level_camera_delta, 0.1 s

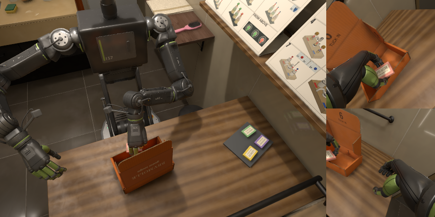R -364 742 284, 36 93 7, 54 -14 -83, 50, tips 15 14 124, 21 79 125, 4 79 125, -12 80 122, -27 81 109. L -100 807 384, 0 100 1, -10 -1 99, 39, tips 15 -17 124, 24 -71 126, 7 -71 125, -10 -42 56, -22 -42 50. Base. Camera 1734, 2 81 59, 100 -3 0

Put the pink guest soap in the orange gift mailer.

R500500500500500500499t500500500i501500500m500501500r500500500l500500500 L476502454499500500485t502487498i499507499m500507498r500499500l500500500 B500500500
